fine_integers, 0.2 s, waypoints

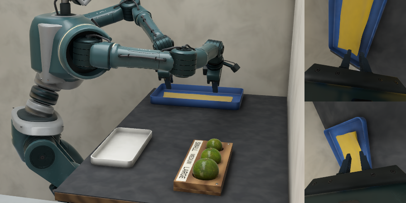R 605 -79 92, 31 45 -84, -49 -68 -55, 26. L 450 30 93, 33 44 -84, -49 -68 -55, 25. Base. Camera -334 -1822 606, 34 90 -28, 93 -36 0
60466,-7940,9172,-24590,7838,-2281,2597,44991,3024,9296,-24570,7937,-2483,2509,0,0,0

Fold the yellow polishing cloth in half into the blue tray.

58654,-10413,12837,-25513,8148,-1923,6149,43210,528,12993,-25538,8249,-2093,6058,-19,-11,-1
